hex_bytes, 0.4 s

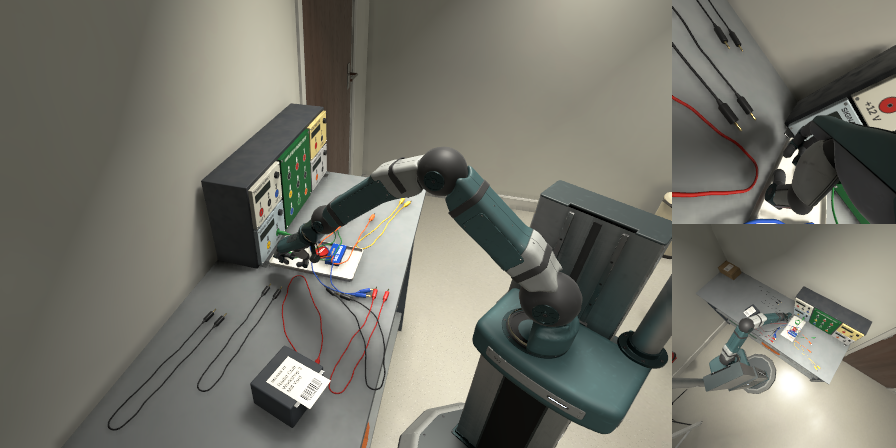R -127 823 941, 6 98 19, -96 0 29, 12, tips 17 28 107, 17 65 108, 6 44 74. Base. Camera 857, 0 58 81, 100 0 0

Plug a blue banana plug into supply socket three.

82280E984800800800E01800800800800800800800800800800800800
